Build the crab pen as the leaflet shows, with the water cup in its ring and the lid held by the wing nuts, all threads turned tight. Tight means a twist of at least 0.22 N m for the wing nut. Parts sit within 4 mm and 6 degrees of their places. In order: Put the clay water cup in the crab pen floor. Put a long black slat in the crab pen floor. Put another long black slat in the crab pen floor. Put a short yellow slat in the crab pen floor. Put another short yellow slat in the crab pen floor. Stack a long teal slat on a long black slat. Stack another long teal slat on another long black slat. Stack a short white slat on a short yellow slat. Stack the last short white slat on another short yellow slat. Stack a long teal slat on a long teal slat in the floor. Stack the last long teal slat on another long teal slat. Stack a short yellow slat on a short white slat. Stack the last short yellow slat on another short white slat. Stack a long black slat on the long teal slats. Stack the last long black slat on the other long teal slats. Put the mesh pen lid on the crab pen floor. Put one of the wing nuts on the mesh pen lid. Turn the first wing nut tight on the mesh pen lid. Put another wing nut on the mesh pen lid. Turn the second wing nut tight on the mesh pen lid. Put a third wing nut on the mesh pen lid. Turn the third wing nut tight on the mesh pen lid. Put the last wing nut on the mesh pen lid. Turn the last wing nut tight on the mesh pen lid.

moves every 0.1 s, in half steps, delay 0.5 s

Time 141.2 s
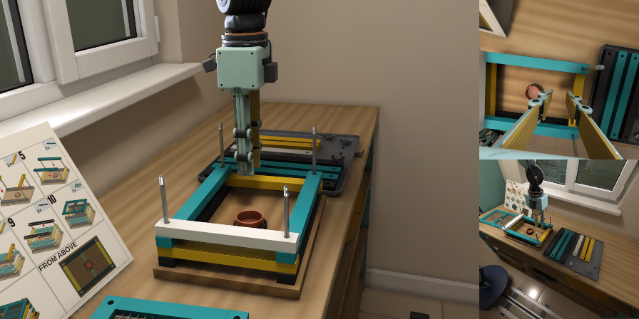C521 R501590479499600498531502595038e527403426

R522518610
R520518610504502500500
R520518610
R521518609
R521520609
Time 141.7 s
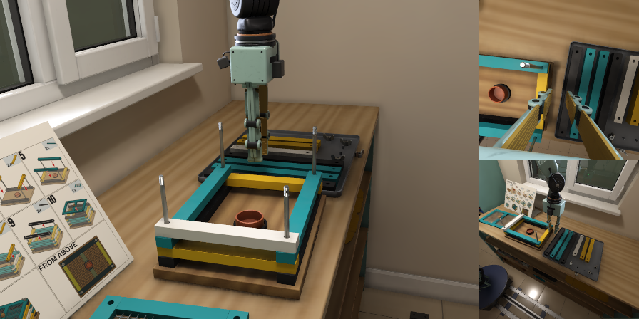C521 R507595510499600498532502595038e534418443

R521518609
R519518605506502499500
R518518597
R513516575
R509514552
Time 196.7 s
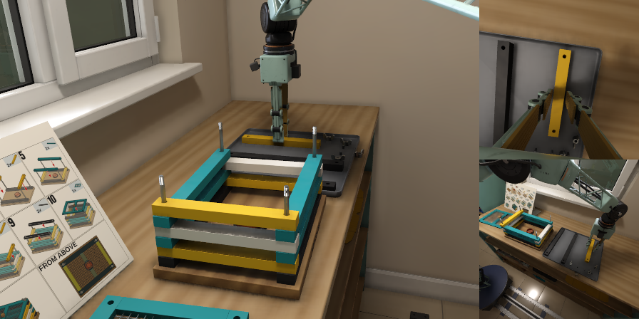C521 R526612585501600500534500594038e548484478

R500500500500500500474
hold
hold
hold
hold
hold
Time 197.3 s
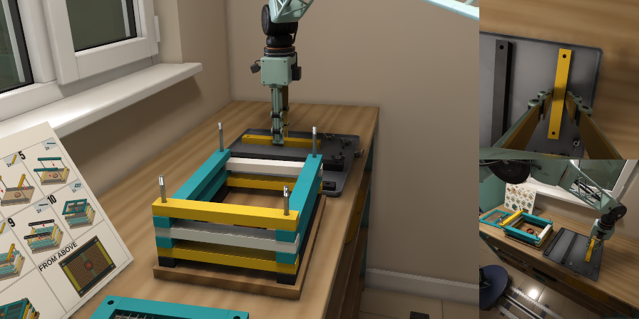C521 R526613586500600500534500594038e548485478

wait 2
R500486500
R499468498
R499442485
R495428469
R490418447
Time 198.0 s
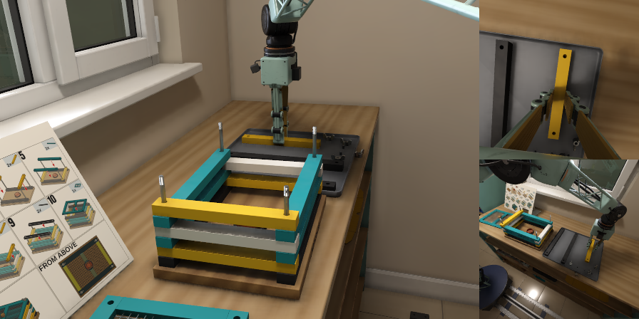C521 R526613586500600500534500594029e548485478

R489420431497498499500
R488424422
R487422421495498498500
R486422419
R487422421
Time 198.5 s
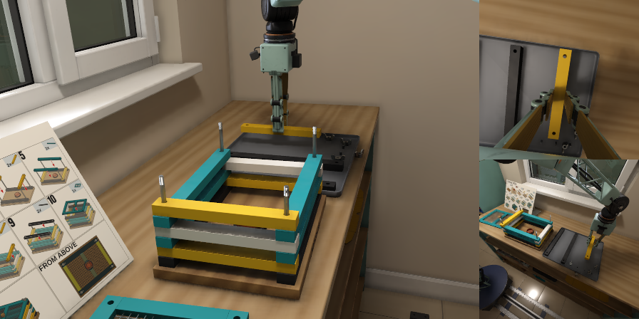C521 R525601581499600502534499594029e548472475

R487424421495498498500
R486426417
R485430413
R486436410496498500500
R484446406
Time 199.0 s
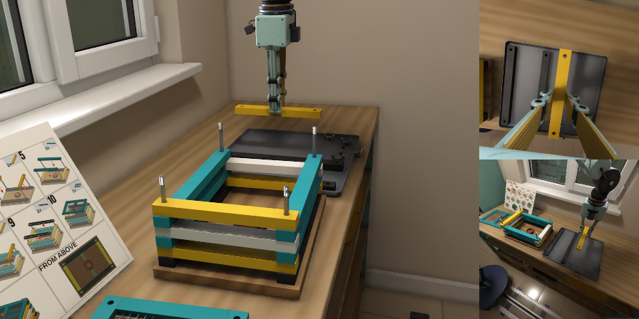C521 R522580561500600503533498594029e546439461

R482456403
R481472397493498499500
R484486393
R483496391
R480498390495498498500
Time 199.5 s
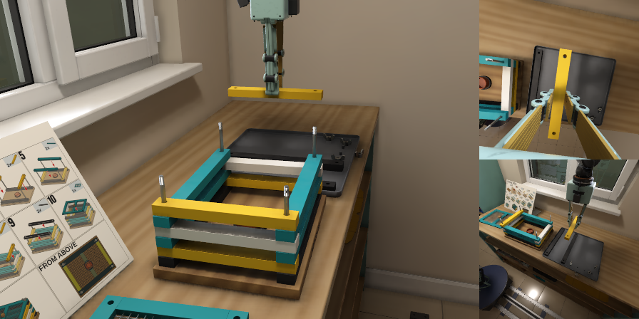C521 R518562538500600503531497595029e546414444

R482498394
R483502400
R487510421
R490518442496498500500
R495526469
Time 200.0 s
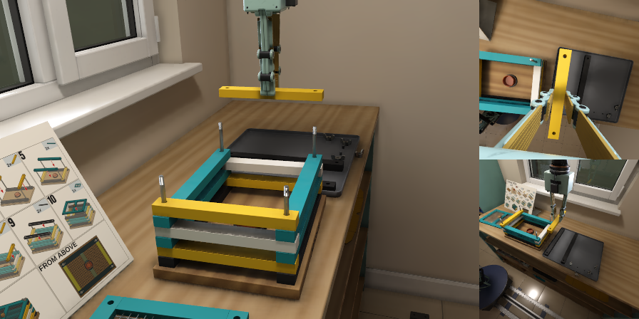C521 R514557510500600502530498595029e544396426

R497528490
R498524501
R499516503
R500506500
hold
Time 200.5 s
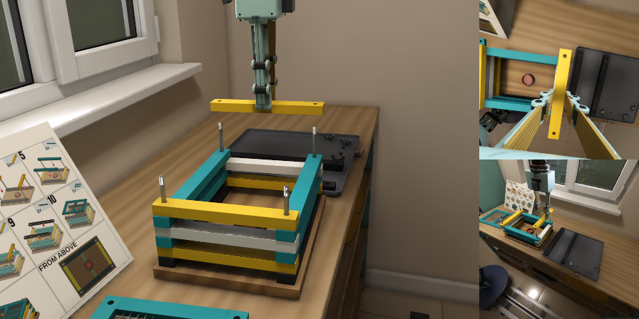C521 R510560489500600502529498596029e541387414

hold
hold
hold
hold
hold
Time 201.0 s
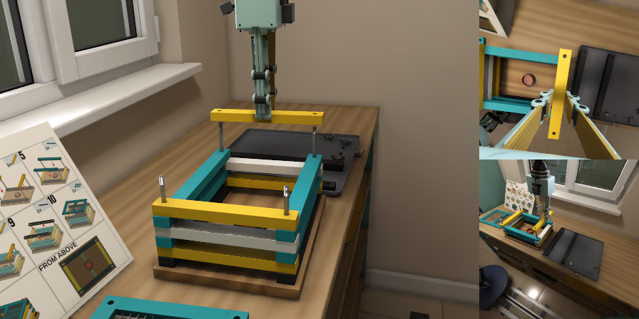C521 R510564488500600500529500596029e540390417

R500502500
R500506500
R500510500
R500512500
R500512500
R502510499504500503500
R503510496506500503500
R502508495507500505500
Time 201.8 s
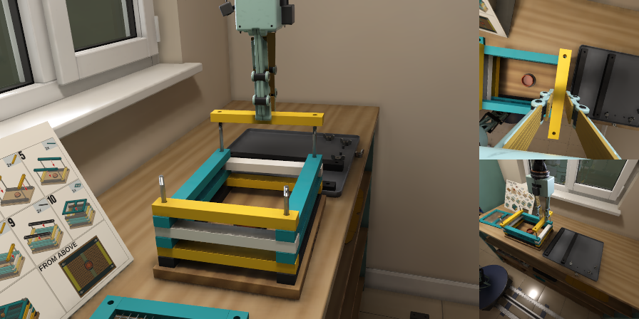C521 R510565488500600500529500596029e540391418

R501510497
R503510501499500503500
R501510502
R500510500
R500508500501500497500
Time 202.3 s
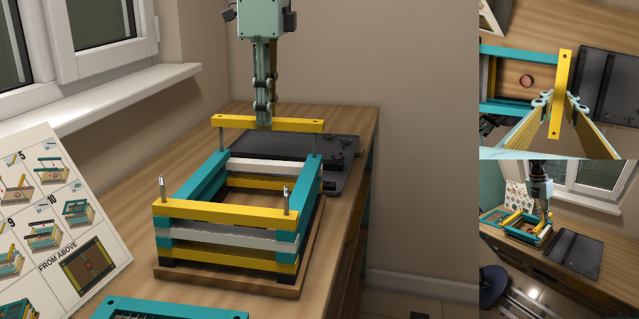C521 R510568488498600504529497596029e540390418

R500508500498500496500
R498506501494500494500
R499506503493500495500
R499504503
hold
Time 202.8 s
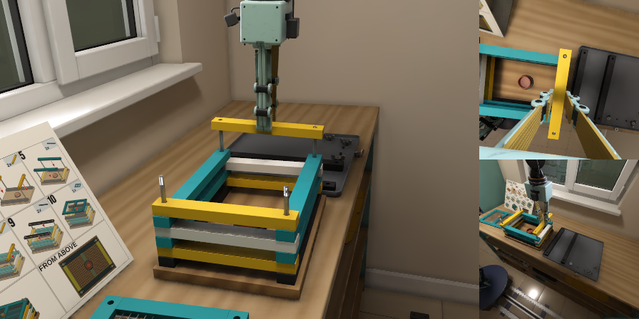C521 R511571488497600504529497596029e540392419

hold
hold
R500514500
R500528500
R498544501
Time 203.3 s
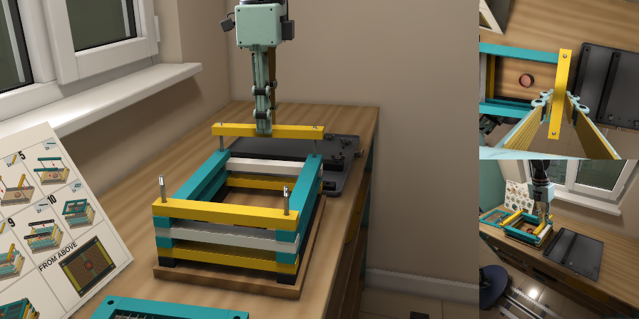C521 R510572488500600500529500596029e538394422

R500548500
R500538500
R500522500
R500508500
R500504500500500500510
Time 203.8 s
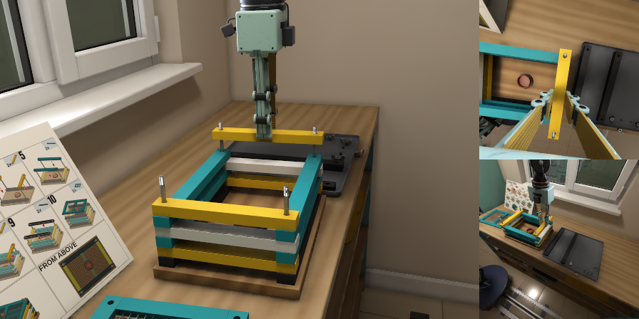C521 R510577488500600500529500596029e537397424

R500500500500500500509
hold
R500500500
hold
hold
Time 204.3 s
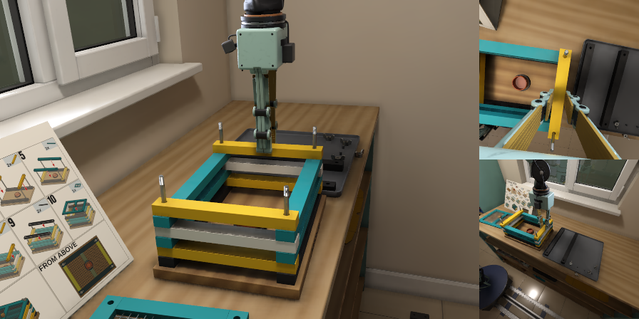C521 R510583488500600500529500596029e536400427

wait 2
R500488500
R502474504
R508470516
R518480534498502501500
R528492557
R533500571500504500500
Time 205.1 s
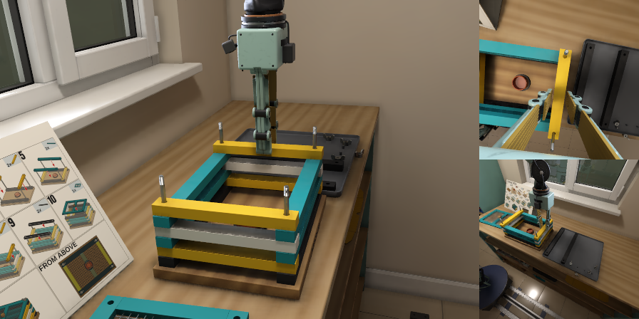C521 R510583488500600500529500596038e536400427

R528518562
R523534547502502499500
R515550528502502499500
R510558519
R507568514502504499500
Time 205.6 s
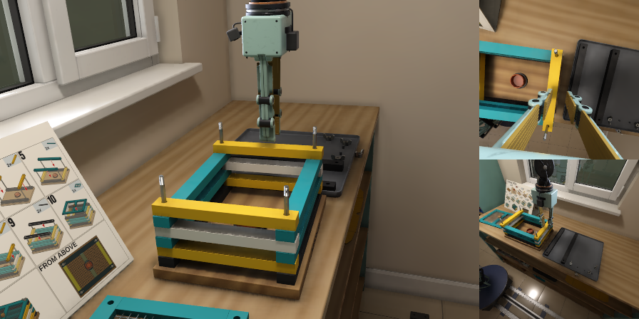C521 R514577495500600500530500595038e540399428

R506574515
R504574512
R504562507504502500500
R504540503
R500522500
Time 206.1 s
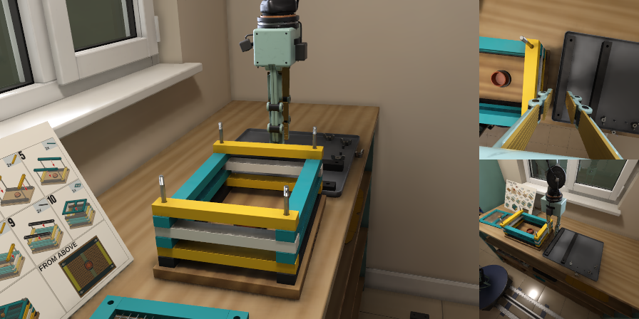C521 R519587506500600499532501595038e542409439

R500508500
R500504500
R500502500500500500500
hold
hold
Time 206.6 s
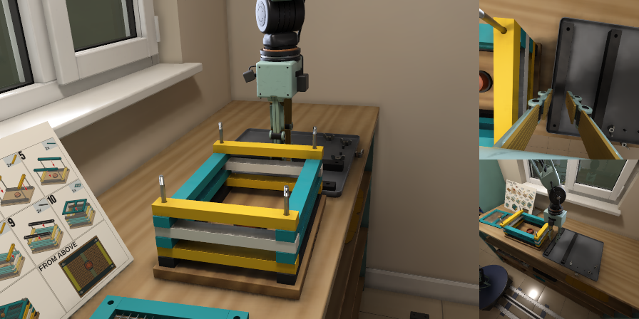C521 R520604509500600500534500594038e540421448

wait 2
R490502503
R478504509
R460510514
R450514517
R457518516
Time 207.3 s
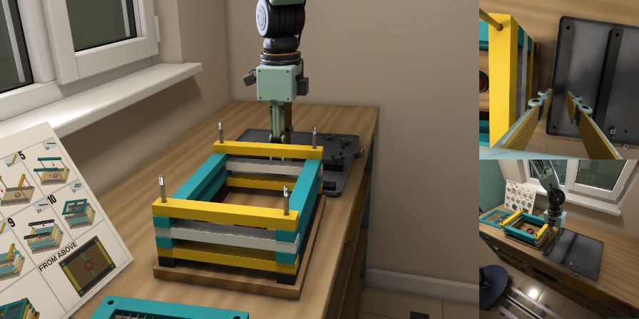C521 R520605509500600500534500594038e540421448

R470520511
R487522505
R495520503
R501510502
R500504500
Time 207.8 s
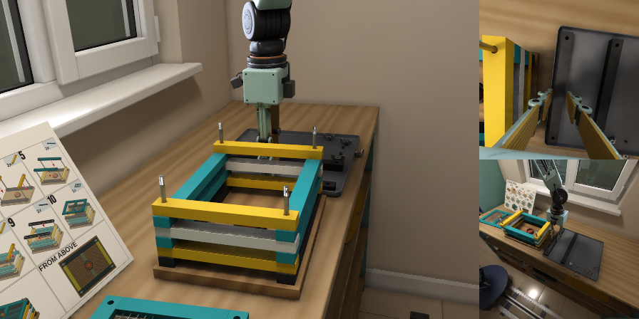C521 R512607512500600500534500594038e535425449

hold
hold
hold
R503500501500500500474
hold
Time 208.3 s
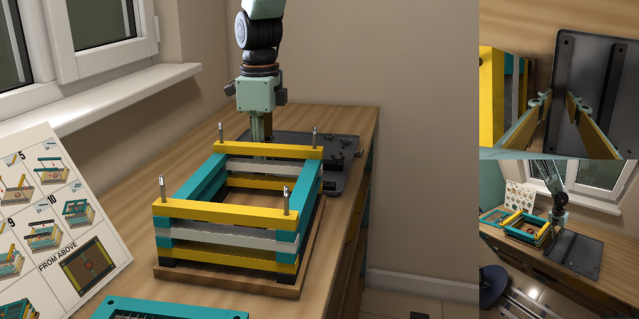C521 R509612513500600500534500594038e532430451

R500500500
hold
hold
hold
hold
hold
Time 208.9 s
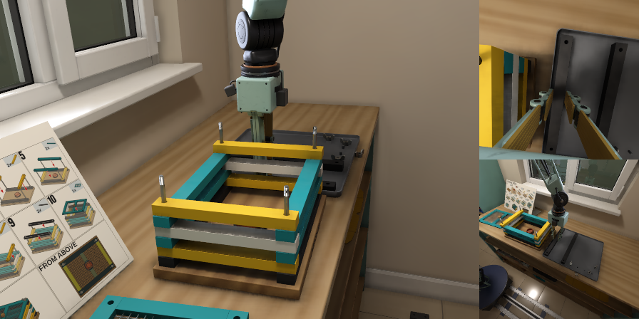C521 R509612513500600500534500594029e532430451

R500484500
R500464500
R502432495
R504408486
R507394478
R507390474
R506390472
R506388469
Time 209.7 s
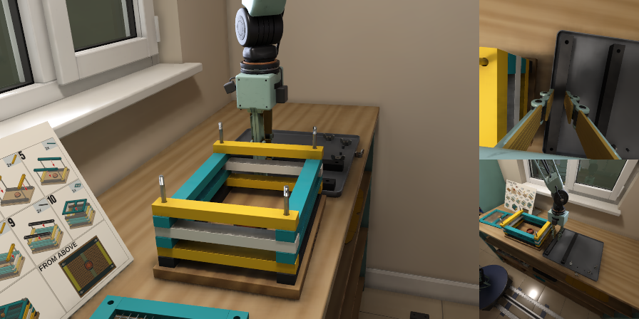C521 R509607513500600500534500594029e533424448

R508388468496504500500
R510392463496510500500
R511400453497518499500
R512410446497526499500
R513436443497532499500
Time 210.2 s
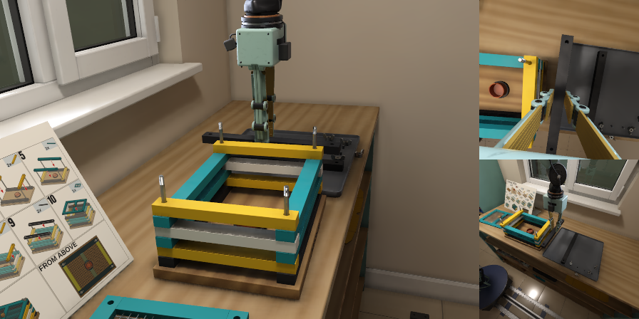C521 R510582508500600502534499594029e537407435

R514464445495536498500
R511490449495538498500
R512500451497540499500
R512504451497540499500
R510504451497540499500
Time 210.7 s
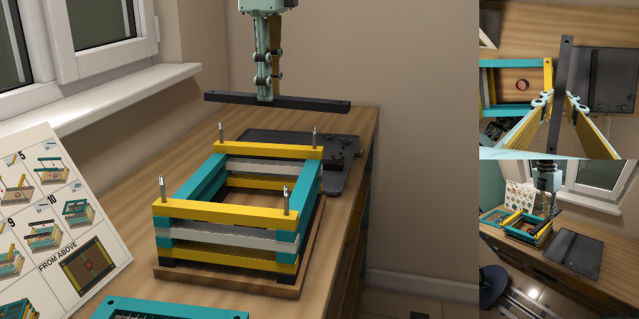C521 R513554497499600502546499589029e544388416

R511504453497538499500
R513506452497538499500
R513506452498538501500
R511506453498540501500
R510506451497540499500
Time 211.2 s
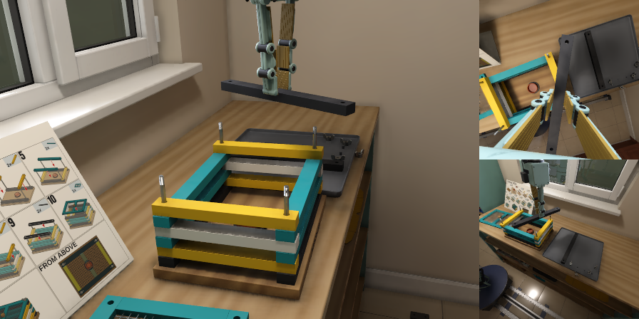C521 R517550483500600501574499568029e547380406

R510508451497538499500
R511508453497538499500
R513506452497538499500
R511508453498538501500
R511510453497538499500
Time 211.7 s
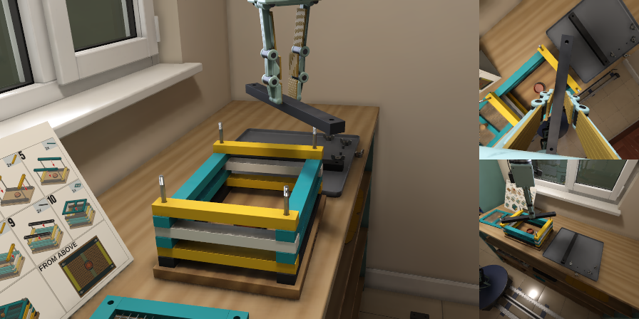C521 R520552469499600501594500533029e549376399

R511508456497536499500
R509506461497532499500
R509512466500526500500
R508518473498522501500
R505528484497514499500
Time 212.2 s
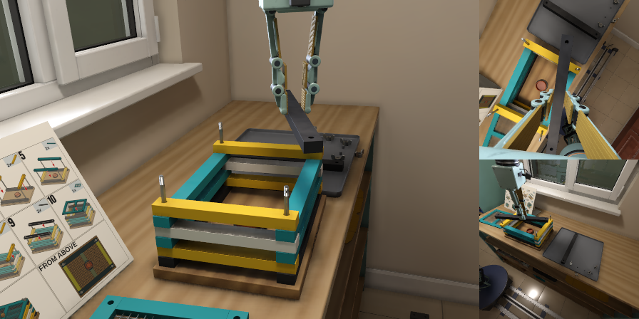C521 R523554458500600501600500501029e549373395

R502532492
R499526498
R500512500
R500504500
hold
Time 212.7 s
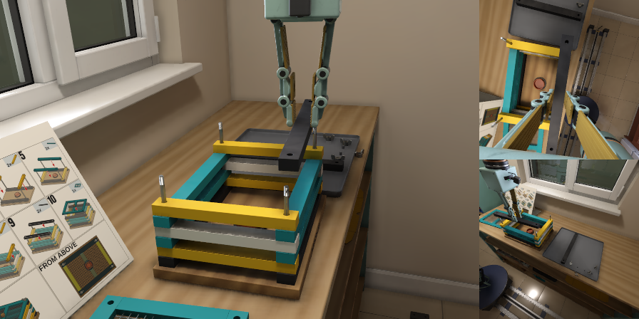C521 R525557448500600501596501473029e550372392

R500500500
hold
hold
hold
hold
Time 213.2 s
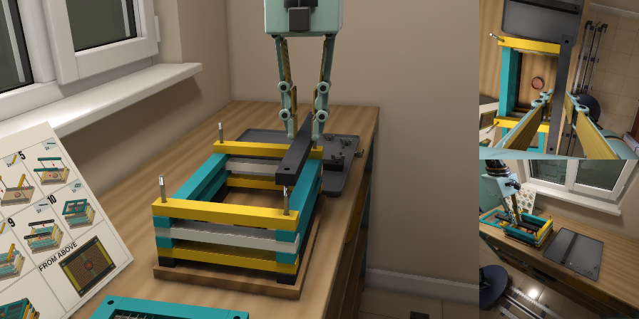C521 R525563447500600500596500471029e548374396

R500502500
R500506500501500502500
R499510498
R501512497
R500510500502500499500
R498510501502500495500
R495508498501500493500
R495510498502500495500
R499510498503500496500
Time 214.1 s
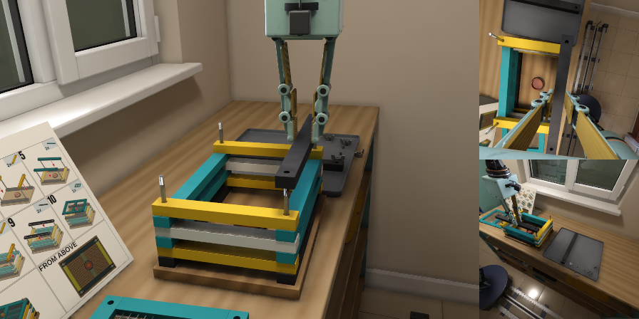C521 R525564447499600500596501471029e547375398

R499510498
R502510499503500501500
R502508499501500502500
R503508501498500501500
R501508502496500502500
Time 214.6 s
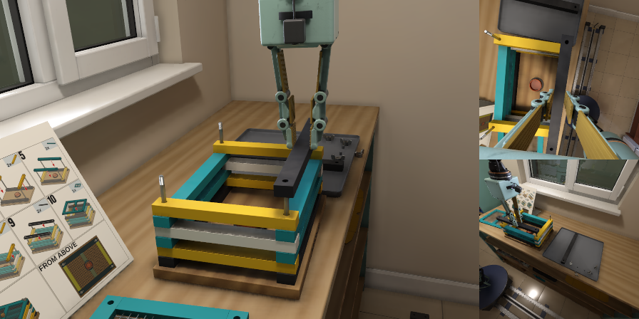C521 R525567447503600501596497471029e544377399

R502508504497500506500
R503504501
R503500501500500504500
hold
hold
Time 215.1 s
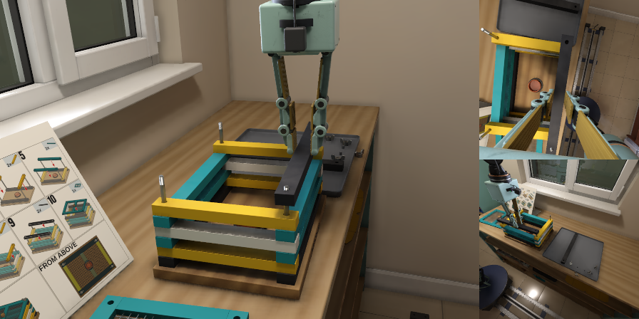C521 R525570447503600502596498471029e543378400

R500508500
R500518500
R500526500
R500524500
R500518500
